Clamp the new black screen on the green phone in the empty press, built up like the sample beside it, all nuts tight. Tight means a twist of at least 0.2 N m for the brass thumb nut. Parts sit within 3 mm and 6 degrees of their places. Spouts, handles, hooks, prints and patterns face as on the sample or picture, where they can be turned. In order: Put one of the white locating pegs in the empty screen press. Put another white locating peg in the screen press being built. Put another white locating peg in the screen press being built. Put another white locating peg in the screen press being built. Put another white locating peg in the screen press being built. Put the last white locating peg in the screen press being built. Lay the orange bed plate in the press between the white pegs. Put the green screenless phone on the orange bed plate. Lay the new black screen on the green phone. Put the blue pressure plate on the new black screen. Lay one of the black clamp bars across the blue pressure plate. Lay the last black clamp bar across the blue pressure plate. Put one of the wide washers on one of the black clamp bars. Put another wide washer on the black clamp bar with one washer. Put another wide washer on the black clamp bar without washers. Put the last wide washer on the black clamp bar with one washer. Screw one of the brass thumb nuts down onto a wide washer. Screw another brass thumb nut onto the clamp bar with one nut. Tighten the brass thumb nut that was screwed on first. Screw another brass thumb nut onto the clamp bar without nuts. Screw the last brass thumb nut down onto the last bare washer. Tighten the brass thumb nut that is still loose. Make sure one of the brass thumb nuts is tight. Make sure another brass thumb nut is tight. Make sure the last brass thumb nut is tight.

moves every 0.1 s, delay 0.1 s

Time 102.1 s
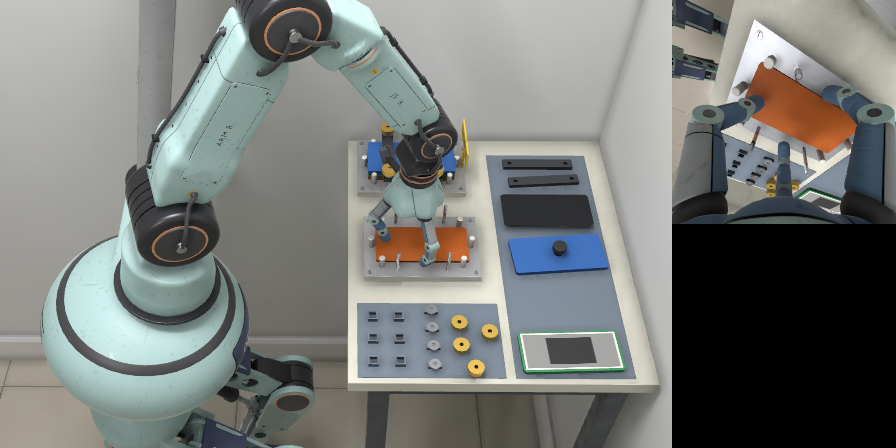C549 R531791490494600501600506500081t500466646i548528647m451528647e486659470

hold
R500500500
hold
R500498499t500483500i496497500m504498500
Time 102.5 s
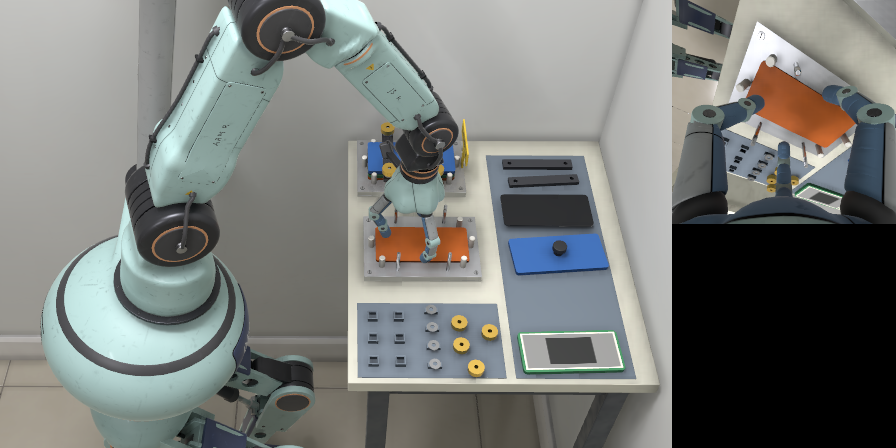C549 R531788490494600501600506500081t500466646i548528647m451528647e484657469

R503492496t500472500i505503500m495503500
R509487492500501500500
R521486482500504500500
R532487473500508499500
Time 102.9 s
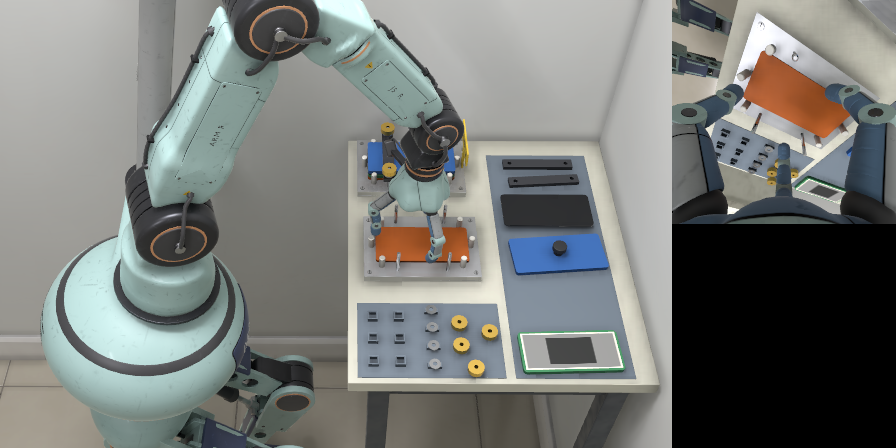C549 R533784487494600501600506499104t500440647i552530647m448530647e482657468

R538492467500514499500
R539496465499521499500
R541498463499529498500
R541499463498535497500
